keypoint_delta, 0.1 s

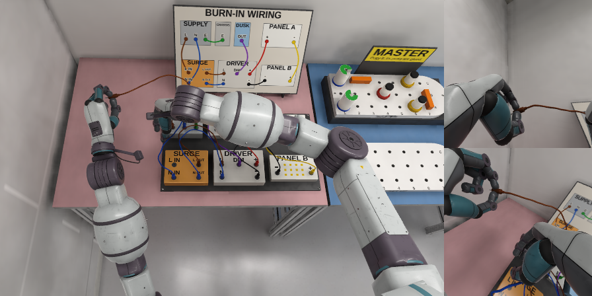R -124 993 503, -17 94 -31, -29 25 92, 26, tips 21 35 153, 33 81 155, 9 82 155. L -277 898 574, 6 41 91, 43 81 -39, 0, tips 24 -45 133, 27 -70 136, 9 -56 78. Base. Camera 1201, 7 91 41, 100 -7 0

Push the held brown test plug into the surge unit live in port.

R498465515463476475475491483t500499500i500501500m500501500 L500500500t501488495i503513492m500500500
